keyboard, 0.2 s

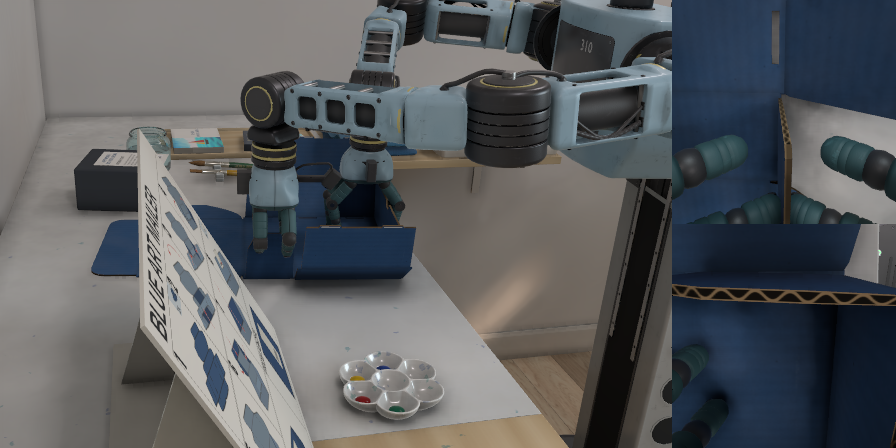R 67 471 1151, 0 100 -1, 99 1 11, 80, tips 19 -51 130, 19 45 131, -19 42 131, -19 -43 129. L -68 445 963, 0 100 0, 12 0 -99, 34, tips 19 25 109, 19 -25 109, -19 -7 111, -19 7 112. Base. Camera 486, 2 38 92, 100 -5 0

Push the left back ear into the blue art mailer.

R> x15 index 0 -1 0 middle 0 -1 0 L> r1 w1 x1
